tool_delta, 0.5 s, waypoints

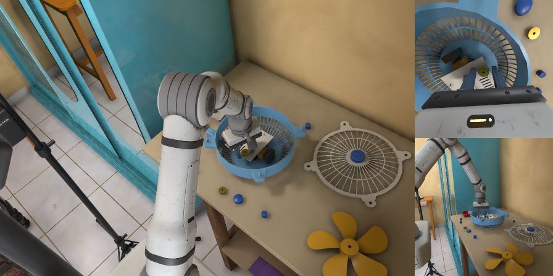R -41 1037 744, 0 100 1, -91 1 -41, 37. Camera 1095, -12 78 61, 99 16 0

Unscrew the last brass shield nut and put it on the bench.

R500500500499500499464
